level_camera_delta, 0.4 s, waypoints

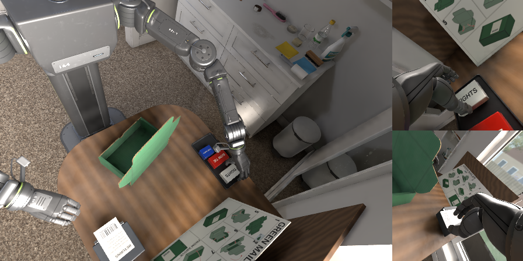R -202 696 107, 25 97 -6, 94 -26 -21, 24, tips 13 21 104, 17 57 105, 4 57 105, -10 58 102, -23 60 92. L 342 824 292, 3 100 -4, -62 5 78, 66, tips 12 0 105, 17 -79 105, 3 -78 105, -10 -79 102, -23 -79 90. Base. Camera 888, 19 86 48, 98 -22 0

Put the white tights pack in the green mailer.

R500500500500500500501t500500500i500500500m500500500r500500500l500500500 L500542500500499499499t500500500m500500500r500500500l500498500 B500500500
